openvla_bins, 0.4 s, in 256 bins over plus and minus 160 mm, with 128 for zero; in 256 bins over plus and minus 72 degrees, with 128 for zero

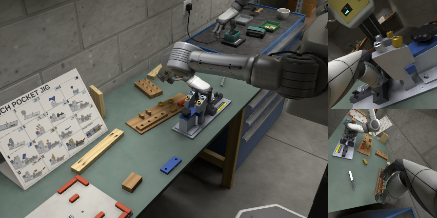R 318 -378 1785, 1 81 59, -93 22 -29, 51, tips 13 17 134, 25 85 136, 7 85 135, -11 44 71. L 180 -6 1537, 19 85 49, -83 -13 54, 0, tips 17 -43 133, 18 -52 135, 7 -48 67, -11 -46 60. Base. Camera 1806, 0 -81 -59

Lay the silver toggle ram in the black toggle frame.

128 128 128 128 128 128 126 128 128 128 128 128 128 128 128 128 128 128 128 127 134 133 128 127 127 0 128 127 128 128 128 128 128 128 128 128 128 128 128 128 128
